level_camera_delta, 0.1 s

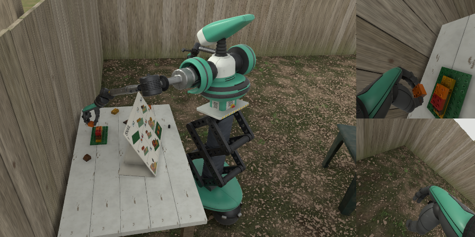R 145 871 2143, -1 100 1, -19 -1 98, 53, tips 15 13 124, 23 80 126, 6 81 125, -10 40 66, -21 39 60. L -453 890 1256, -7 96 -26, 95 -1 -31, 26, tips 16 -25 124, 23 -65 125, 6 -65 125, -10 -43 56, -22 -42 51. Base. Camera 1001, 3 55 83, 100 -5 0

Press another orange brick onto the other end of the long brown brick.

R500500500t500500500i500500500m500500500r500501499l501500500 L518511481500471501485t503468489i499516495m500514494r500501500l500500500 B500500500
